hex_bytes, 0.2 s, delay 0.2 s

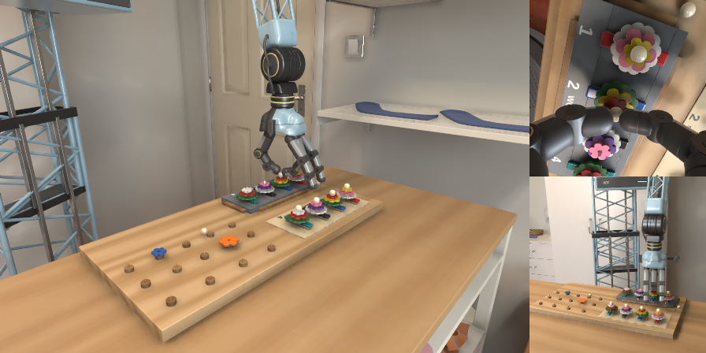R 43 299 895, 0 100 0, 87 0 -50, 5, tips 0 -17 158, 30 100 174, 0 11 160, -30 100 174. Camera 373, 0 32 95, 100 1 0

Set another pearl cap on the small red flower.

800800800800800800F268007F380380080080080080E802800800800
